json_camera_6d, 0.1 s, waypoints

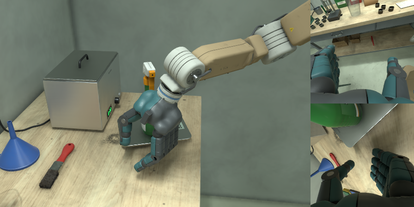R -48 118 855, -43 76 49, 77 59 -24, 53, tips 0 -39 183, 43 40 186, 14 40 186, -14 40 186, -43 40 186. L 436 436 148, -78 52 35, 20 -32 93, 156, tips 0 97 180, 43 -93 183, 14 -93 183, -14 -93 183, -43 -93 183. Camera 573, -1 -88 -48
{"right": {"position": [-0.048, 0.118, 0.855], "rotation": [0.470, -0.275, 0.839, 0.771, 0.591, -0.238], "gripper": 0.053, "thumb": [0.000, -0.039, 0.183], "index": [0.043, 0.040, 0.186], "middle": [0.014, 0.040, 0.186], "ring": [-0.014, 0.040, 0.186], "little": [-0.043, 0.040, 0.186]}, "left": {"position": [0.436, 0.436, 0.148], "rotation": [-0.588, -0.796, -0.144, 0.201, -0.316, 0.927], "gripper": 0.156, "thumb": [0.000, 0.097, 0.180], "index": [0.043, -0.093, 0.183], "middle": [0.014, -0.093, 0.183], "ring": [-0.014, -0.093, 0.183], "little": [-0.043, -0.093, 0.183]}}

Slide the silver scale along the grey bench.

{"right": {"position": [-0.057, 0.077, 0.793], "rotation": [0.463, -0.285, 0.840, 0.787, 0.569, -0.241], "gripper": 0.090, "thumb": [0.000, -0.057, 0.181], "index": [0.043, 0.056, 0.184], "middle": [0.014, 0.057, 0.183], "ring": [-0.014, 0.057, 0.183], "little": [-0.043, 0.056, 0.184]}, "left": {"position": [0.436, 0.436, 0.148], "rotation": [-0.587, -0.797, -0.144, 0.201, -0.316, 0.927], "gripper": 0.156, "thumb": [0.000, 0.097, 0.180], "index": [0.043, -0.093, 0.183], "middle": [0.014, -0.093, 0.183], "ring": [-0.014, -0.093, 0.183], "little": [-0.043, -0.093, 0.183]}}
